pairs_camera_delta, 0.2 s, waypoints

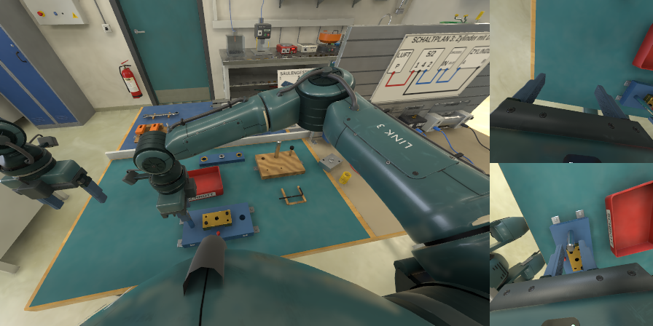R -160 128 438, -1 71 71, -17 -70 69, 29. L -429 98 424, 0 70 71, 99 -12 12, 95. Base. Head -10 45. Camera 520, 0 -71 -71

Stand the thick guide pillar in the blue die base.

R: position x=+14 y=-28 z=-10 rotation rx=+0.0 ry=+0.0 rz=-0.1 grip=+7 | L: position x=+0 y=+0 z=+0 rotation rx=-0.1 ry=+0.1 rz=-0.1 | base forward=+0 left=+0 turn_left=+0.0
